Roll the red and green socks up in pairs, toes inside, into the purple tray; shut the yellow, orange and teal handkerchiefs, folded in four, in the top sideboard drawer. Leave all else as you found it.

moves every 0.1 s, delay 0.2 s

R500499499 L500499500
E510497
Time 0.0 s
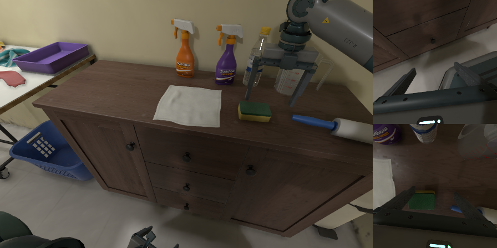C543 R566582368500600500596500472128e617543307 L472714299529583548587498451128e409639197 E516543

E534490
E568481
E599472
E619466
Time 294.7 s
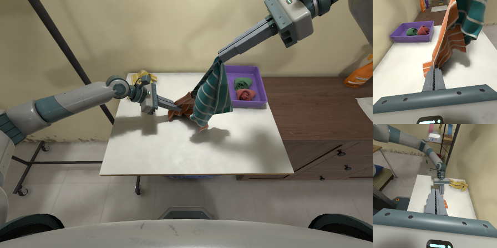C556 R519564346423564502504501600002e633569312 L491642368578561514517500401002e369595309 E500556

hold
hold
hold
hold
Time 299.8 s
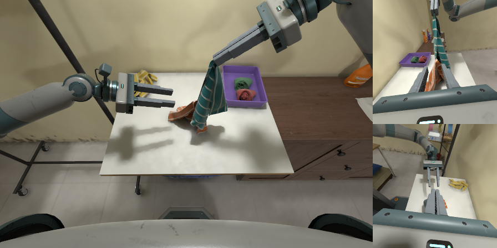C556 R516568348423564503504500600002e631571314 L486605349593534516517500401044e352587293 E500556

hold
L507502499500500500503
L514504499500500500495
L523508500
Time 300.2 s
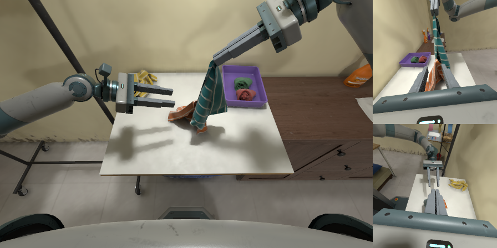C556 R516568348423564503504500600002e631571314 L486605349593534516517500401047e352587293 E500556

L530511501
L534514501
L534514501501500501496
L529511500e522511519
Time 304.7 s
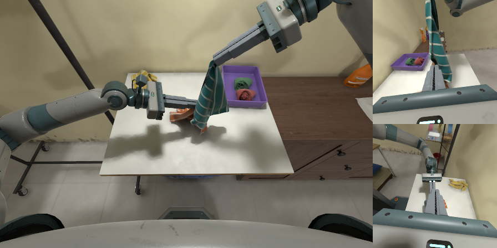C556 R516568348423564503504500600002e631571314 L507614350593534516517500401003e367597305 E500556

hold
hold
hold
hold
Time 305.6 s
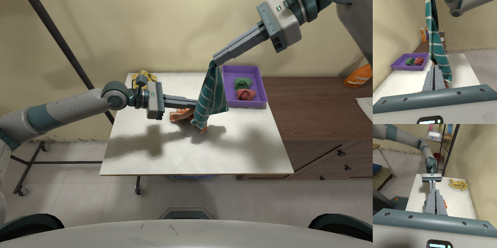C556 R516568348423564503504500600002e631571314 L507614350593534516517500401003e367597305 E500556

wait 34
R502500499 L498499499
R504501498 L495498499
R506502498500501500500 L493497499
R506502498 L493497499
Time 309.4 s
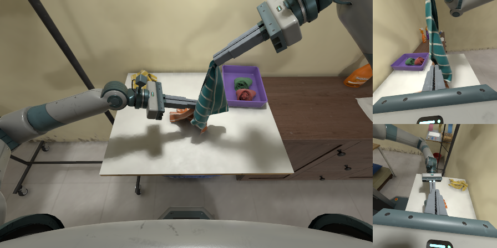C556 R517568348423564503504500600002e631571313 L506614350593534516517500401003e366596305 E500556

R506502499 L493497499
R505502499 L493498499
R505502499 L493498499
R505502499 L493498499
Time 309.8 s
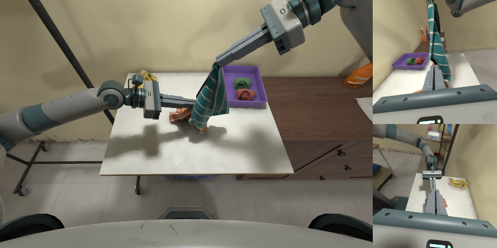C556 R519569348423564503504500600002e633571311 L503613350593534516517500401003e364595304 E500556

R506502498 L493497499
R506502498 L493497499
R506502498 L493497499
R506502499 L494498499
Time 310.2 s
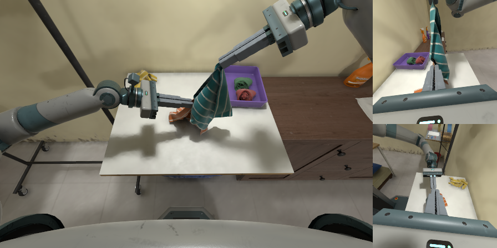C556 R521570348423564503504500600002e634572309 L501613350593534516517500401003e362594302 E500556

R505502499 L494498499
R505502499 L493498499
R505502498 L493497500
R506502498 L493497499
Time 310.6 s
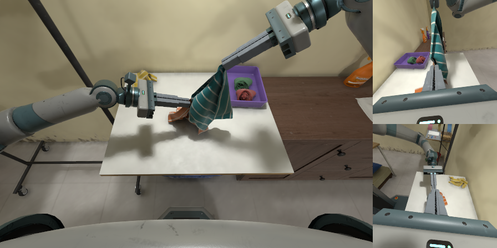C556 R523571348423564503504500600002e636573308 L499612350593534516517500401003e361593301 E500556

R506502498 L493498499
R506502499 L493498499
R506502499 L493498499
R506502499 L493498500
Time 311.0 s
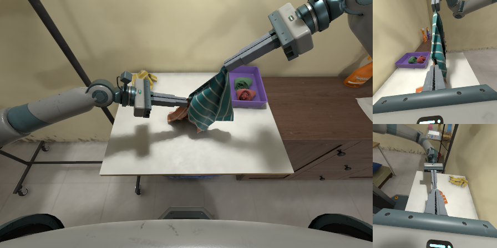C556 R525572348423564503504500600002e637573306 L496612351593534516517500401003e359592300 E500556

R506501498 L493498499
R506501498 L492498499
R506501498 L492498499
R506501499 L492498500
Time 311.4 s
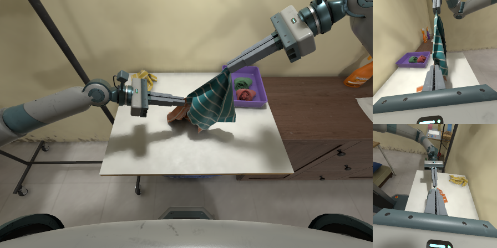C556 R527573347423564503504500600002e638574304 L494611351593534516517500401003e358592298 E500556

R506501499 L492499500
R499498499 L501501499
hold
hold
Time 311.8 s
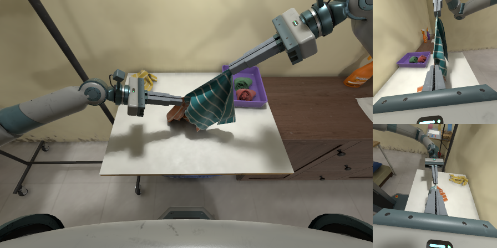C556 R528574347423564503504500600002e639574303 L493610351593534516517500401003e357592297 E500556

hold
hold
hold
hold
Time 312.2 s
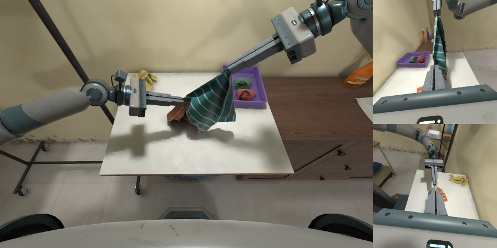C556 R527574347423564503504500600002e639574304 L494611351593534516517500401003e357592298 E500556

hold
hold
hold
hold
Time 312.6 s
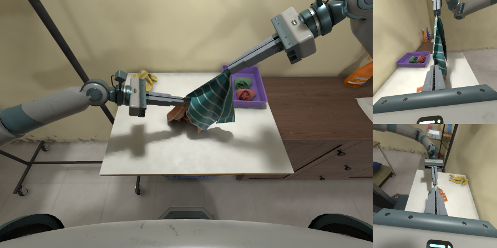C556 R527574347423564503504500600002e639574304 L494611351593534516517500401003e357592298 E500556

hold
hold
hold
hold
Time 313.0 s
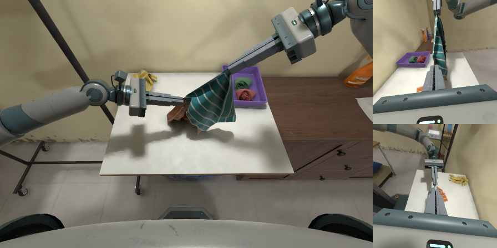C556 R527574347423564503504500600002e639574304 L494611351593534516517500401003e357592298 E500556

hold
hold
hold
hold
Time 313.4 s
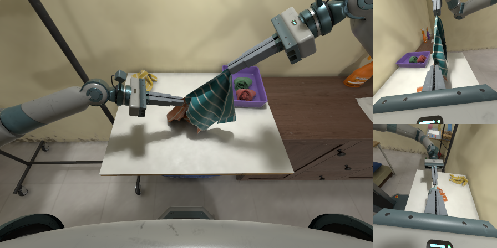C556 R527574347423564503504500600002e639574304 L494611351593534516517500401003e357592298 E500556

hold
hold
hold
hold
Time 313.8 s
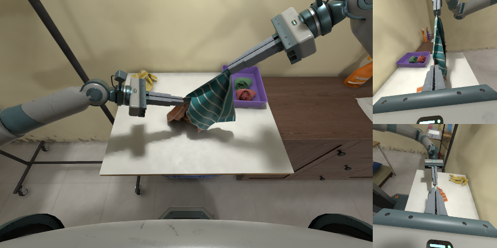C556 R527574347423564503504500600002e639574304 L494611351593534516517500401003e357592298 E500556

hold
hold
hold
R501497499 L499500500
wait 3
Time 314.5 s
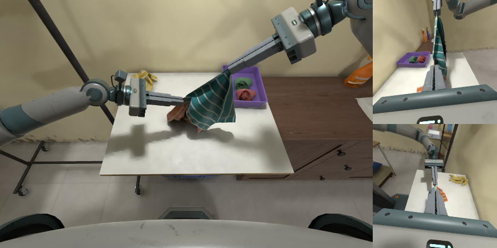C556 R527574347423564503504500600002e639574304 L494611351593534516517500401003e357592298 E500556

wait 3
L499501499
L498502499
L497502499
L496503500
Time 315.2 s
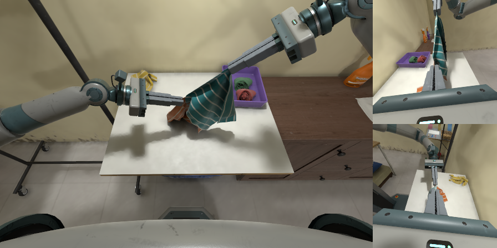C556 R527574347423564503504500600002e639574304 L494611351593534516517500401003e357592298 E500556

L496503500
L496504499
L496504499499499501500
L495504499
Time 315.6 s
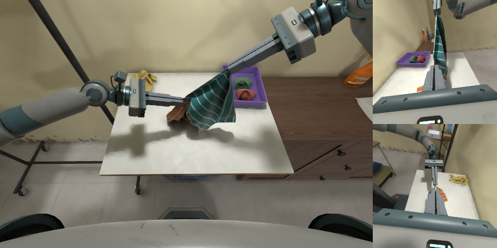C556 R527574347424564503504500600002e639574304 L493612351593533516517500401003e357592297 E500556

L495504499
L495504499
L495505500
L495505500
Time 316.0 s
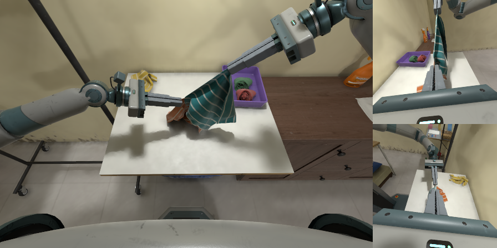C556 R527574347424564503504500600002e639574304 L492612351593533516517500401003e357592296 E500556

L495506500
L494505499
L494506499
L493506500
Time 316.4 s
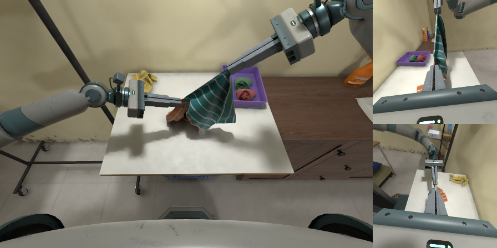C556 R527574347424564503504500600002e638574304 L492613351593533516517500401003e356593295 E500556

L493506500
L493506500
L493506500
L493507500
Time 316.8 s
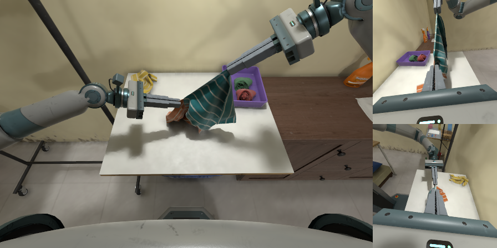C556 R526575347424565503504500600002e638574304 L491614351593533516517500401003e356593295 E500556

hold
L494506500
hold
hold
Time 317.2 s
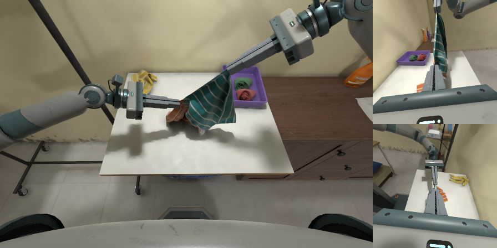C556 R526575347424565503504500600002e638574304 L490614351593533516517500401003e356594294 E500556

hold
hold
L494505500
hold
L494505500
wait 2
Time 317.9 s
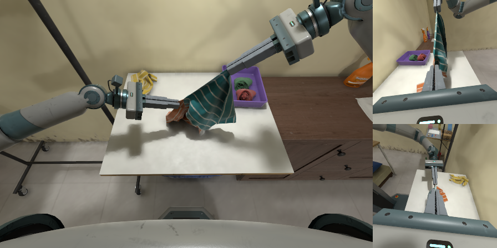C556 R526575347424565503504500600002e638574304 L490615351593533516517500401003e356594294 E500556

hold
L498501500
L501498500500499503500
L504496500
L505495499500499503500
L504496499
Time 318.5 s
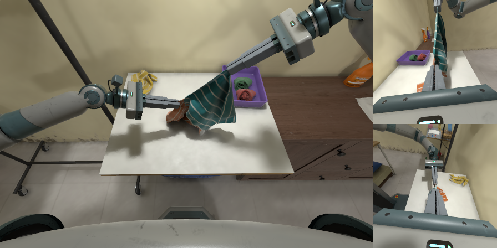C556 R527574347424564503504500600002e639574304 L491614351593534516517500401003e356593295 E500556

hold
hold
hold
L499500499500500501500
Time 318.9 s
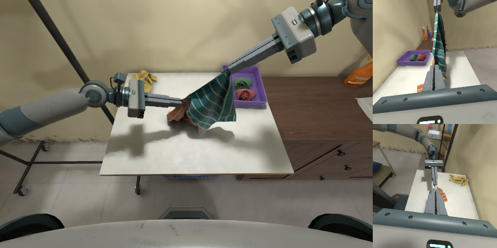C556 R527574347423564503504500600002e639574304 L492613351592535516518500402003e357592296 E500556

hold
hold
hold
hold
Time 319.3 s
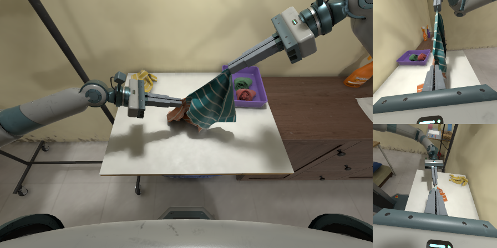C556 R527574347423564503504500600002e639574304 L492613351592536516517500402003e357592297 E500556

R501498499 L500499499500500500500
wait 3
L499500499500500500509
hold
L501500499
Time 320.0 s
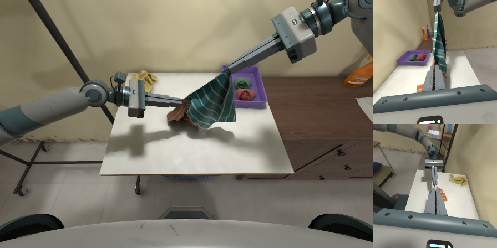C556 R527574347423564503504500600002e639574304 L492613351592535516517500401003e357592297 E500556

L504498499
L505498500
L505498500
hold
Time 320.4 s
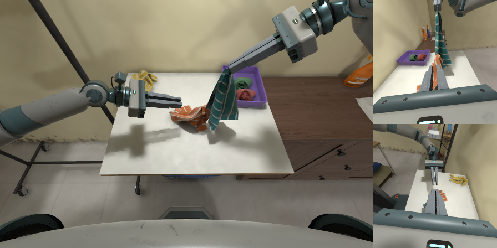C556 R527573347423564503504500600002e639574304 L493613351592535516517500402012e357592297 E500556

L502499499
hold
hold
hold
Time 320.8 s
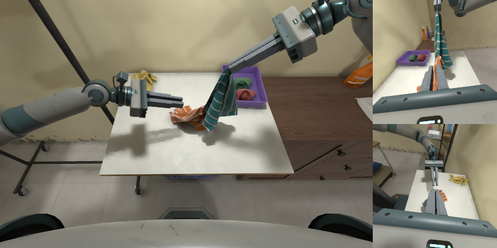C556 R527573347423564503504500600002e639574304 L494613351592535516517500401012e358592298 E500556

hold
hold
L500499499500500499488
hold
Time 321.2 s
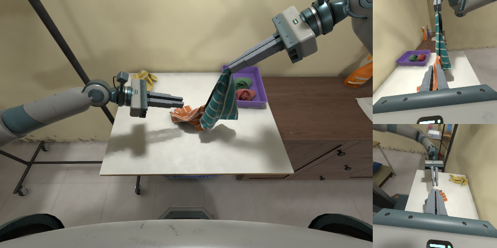C556 R527573347423564503504500600002e639574304 L494613351592535516517500402012e358592298 E500556

hold
hold
hold
hold
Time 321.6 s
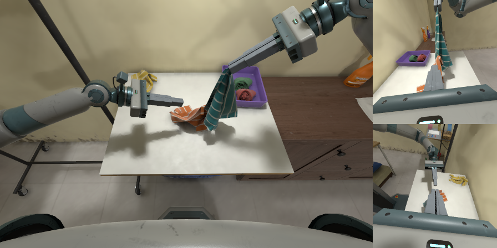C556 R527573347423564503504500600002e639574304 L494613351592535516517500402000e358593298 E500556

hold
hold
hold
hold
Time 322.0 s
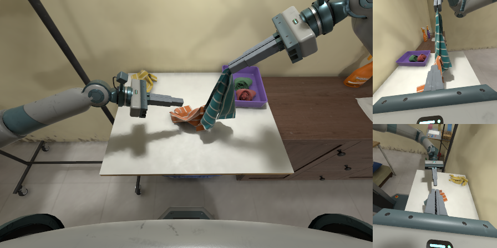C556 R527573347423564503504500600002e639574304 L494613351592535516517500402000e358593298 E500556

hold
hold
hold
hold
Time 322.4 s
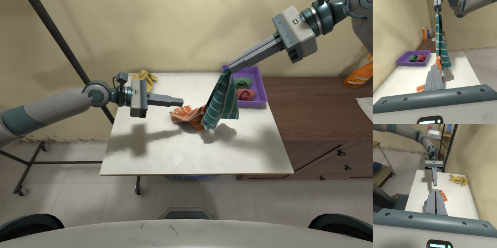C556 R527573347423564503504500600002e639574304 L494613351592535516517500402000e358593298 E500556

hold
hold
hold
hold
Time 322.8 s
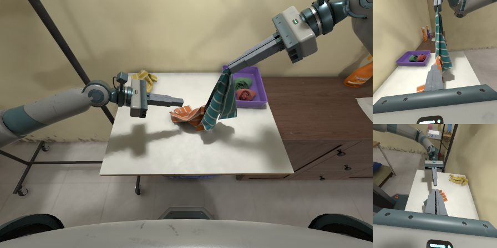C556 R527573347423564503504500600002e639574304 L494613351592535516517500402000e358593298 E500556

hold
hold
hold
hold
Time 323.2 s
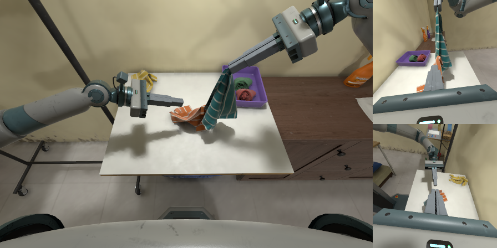C556 R527573347423564503504500600002e639574304 L494613351592535516517500402000e358593298 E500556

hold
L502503496500500500514
L504508494500500500522
L508515491
